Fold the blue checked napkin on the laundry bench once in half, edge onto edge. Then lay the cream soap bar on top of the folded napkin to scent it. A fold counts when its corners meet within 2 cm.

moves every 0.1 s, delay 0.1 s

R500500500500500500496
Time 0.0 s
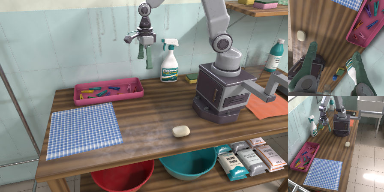C535 R498597451501600500467500594100

R497503497
R493508493500500500491
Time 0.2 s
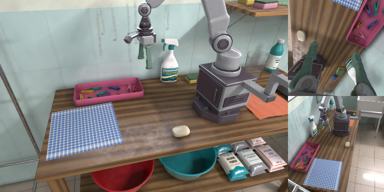C535 R497597451501600500467500594096

R488514487
R483520482500501500490
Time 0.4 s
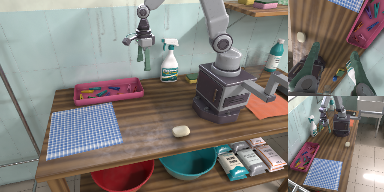C535 R495600449501600500467500594088

R478525477
R475529473500500500488
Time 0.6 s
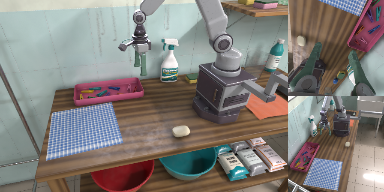C535 R491605445501600501468500595078

R473531471499500501500
R472531471499501501488
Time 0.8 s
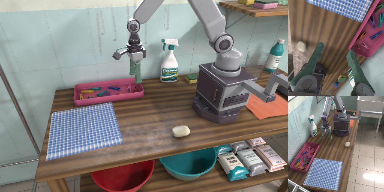C535 R486611438501600501468500595067

R472531471
R472531471500500501489
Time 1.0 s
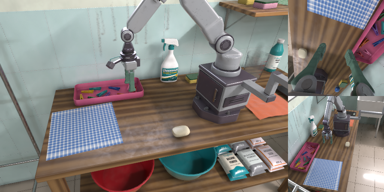C535 R478620431501600500469500595056

R472531471
R472531471499501501488
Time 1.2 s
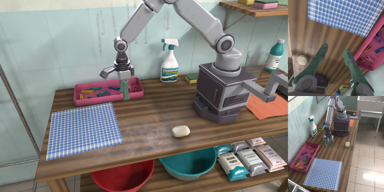C535 R473625426501600501469499595046

R473531471
R473531471499501501489
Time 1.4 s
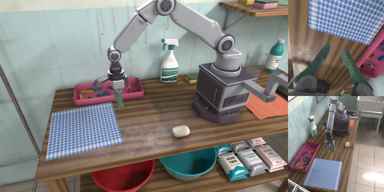C535 R466634418501600500469500595034

R473530473
R475529475
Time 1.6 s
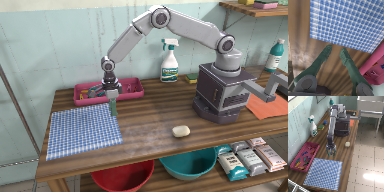C535 R461639413501600500470500595025

R479527479
R483525483
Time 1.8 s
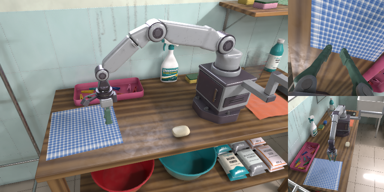C535 R456646408500600500470500595025

R488521488
R492516492
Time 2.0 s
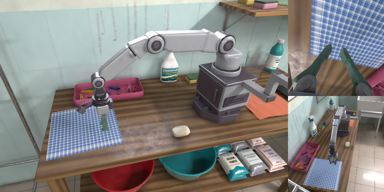C535 R453652404500600500470500595025

R495510495
hold
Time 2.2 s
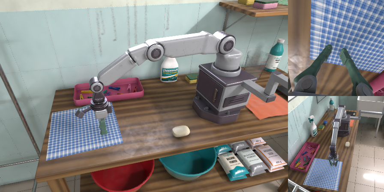C535 R452654403500600500470500595025

hold
R499500500
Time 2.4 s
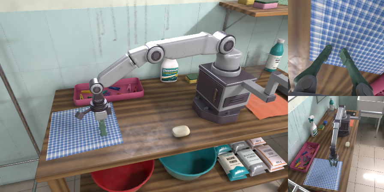C535 R451655403500600500470500595025

hold
hold
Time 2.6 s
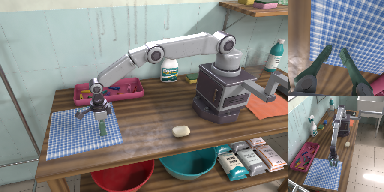C535 R451655403500600500470500595025

R500501500
R500503500
R500505500
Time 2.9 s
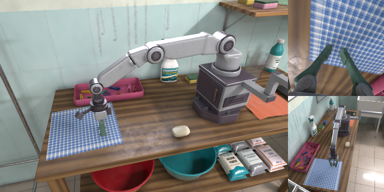C535 R451655403500600500470500595025

R500506500
R500506500
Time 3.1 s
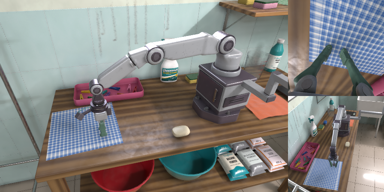C535 R451656403500600500470500595025

R500506500
R500500500
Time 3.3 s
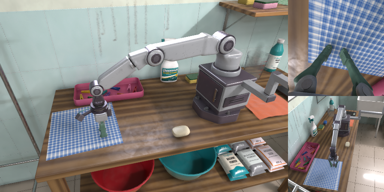C535 R451657403500600500470500595025

hold
hold
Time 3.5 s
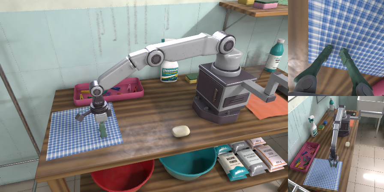C535 R451657403500600500470500595025

hold
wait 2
R501500500
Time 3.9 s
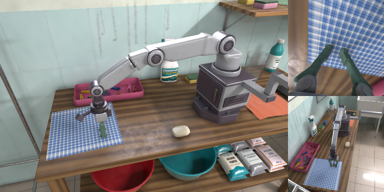C535 R451657403500600500470500595025

R506501498
R513501496500501500500
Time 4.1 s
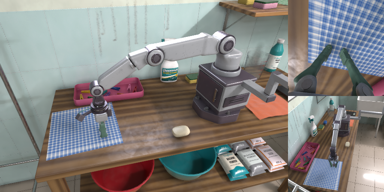C535 R452657403500600500470500595025

R521501494
R528501493500501500500
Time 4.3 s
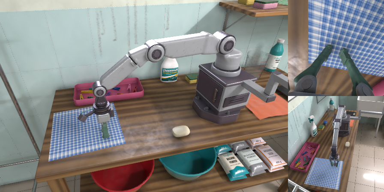C535 R455657402500600500471500596025

R533501492
R534502491500501499500
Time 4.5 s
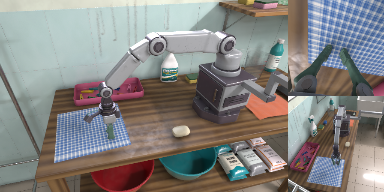C535 R462657400499600500471500596025

R532502492500502499500
R529502493
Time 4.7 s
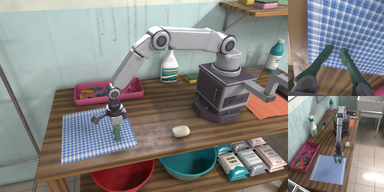C535 R469657398499600500472500596025

R523502495
R516502496
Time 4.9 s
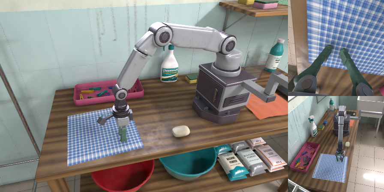C535 R474657397499600500473500596025

R509502498
hold
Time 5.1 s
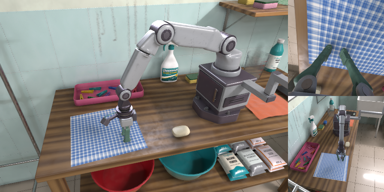C535 R477657396499600500473500596025

hold
hold
R507502498500501499500
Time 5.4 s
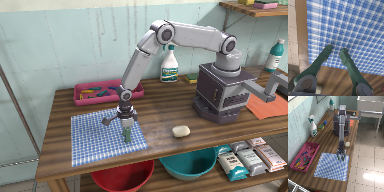C535 R478657396499600500473500596025

R514502496500502500500
R521502494500502500500
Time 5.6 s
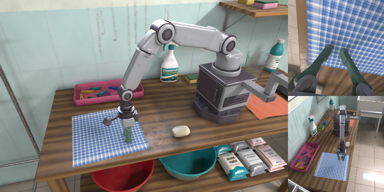C535 R480657395500600500474500596025

R527502493500502499500
R532502491500503499500
